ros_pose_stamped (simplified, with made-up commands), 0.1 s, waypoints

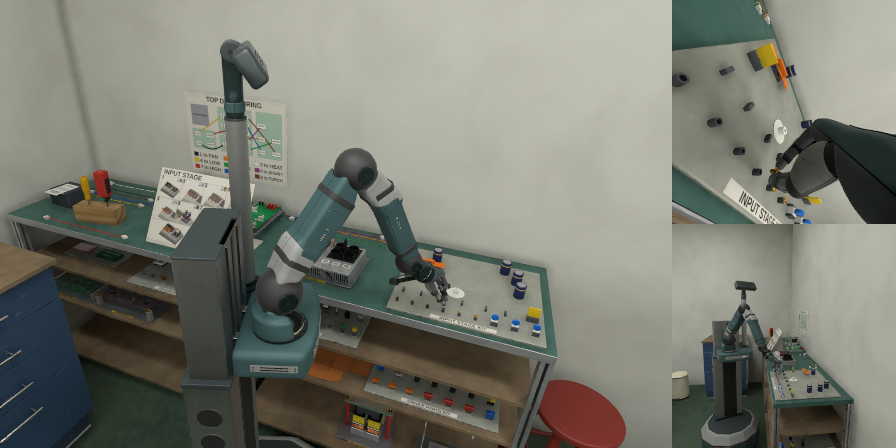R 540 253 58, 47 -19 -86, 49 87 7, 0, tips 15 36 124, 16 58 125, 7 44 71. Base. Camera 180 -843 867, 1 89 -45, 100 1 4
pose: {position: {x: 0.5405, y: 0.2534, z: 0.0575}, orientation: {x: 0.255, y: 0.931, z: -0.032, w: 0.260}}
gripper: {position: 0.0000}
thumb: {thumb_x: 0.0150, thumb_y: 0.0359, thumb_z: 0.1243}
index: {index_x: 0.0158, index_y: 0.0580, index_z: 0.1252}
middle: {middle_x: 0.0068, middle_y: 0.0435, middle_z: 0.0709}
base: {forward: 0.0000, left: 0.0000, turn_left: 0.000}

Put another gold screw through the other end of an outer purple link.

pose: {position: {x: 0.5257, y: 0.2632, z: 0.0634}, orientation: {x: 0.254, y: 0.931, z: -0.031, w: 0.261}}
thumb: {thumb_x: 0.0153, thumb_y: 0.0390, thumb_z: 0.1241}
index: {index_x: 0.0159, index_y: 0.0555, index_z: 0.1249}
middle: {middle_x: 0.0067, middle_y: 0.0434, middle_z: 0.0707}
base: {forward: 0.0000, left: 0.0000, turn_left: 0.001}
